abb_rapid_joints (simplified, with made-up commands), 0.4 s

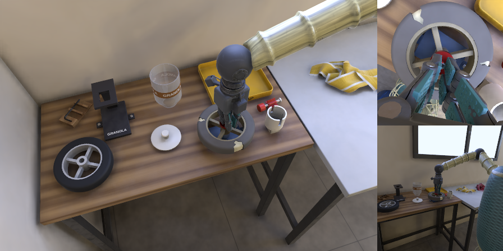R joints 131 48 47 118 109 69 72, 644 -225 899, 0 1 -100, -25 -97 -1, 8. Torso joints 519. Camera 349 189 1612, 43 -37 -82, -71 -70 -6
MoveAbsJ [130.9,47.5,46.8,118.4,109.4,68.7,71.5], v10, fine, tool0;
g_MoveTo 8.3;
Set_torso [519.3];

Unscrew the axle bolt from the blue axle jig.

MoveAbsJ [127.7,50.4,50.9,118.1,107.8,72.4,23.8], v50, fine, tool0;
g_MoveTo 0.0;
